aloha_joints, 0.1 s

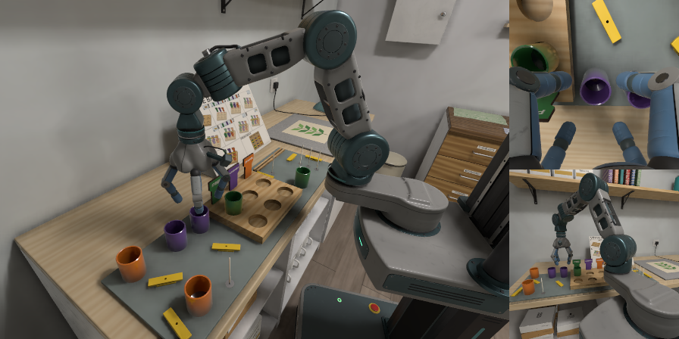R joints 6 -25 21 98 1 62 -7, 598 109 126, -1 -1 -100, 90 43 -2, 81, tips 0 -50 157, 49 0 157, 0 50 157, -49 0 157. Torso joints 572. Camera 357 579 520, 17 -84 -52, -97 -23 5
[0.101, -0.431, 0.374, 1.702, 0.010, 1.080, -0.127, 0.50, 0.000, -0.050, 0.157, 0.049, 0.000, 0.157, 0.000, 0.050, 0.157, -0.049, 0.000, 0.157, 0.572]

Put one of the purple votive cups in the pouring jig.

[0.102, -0.435, 0.405, 1.732, 0.009, 1.011, -0.123, 0.50, 0.000, -0.050, 0.157, 0.050, 0.000, 0.157, 0.000, 0.050, 0.157, -0.050, 0.000, 0.157, 0.572]
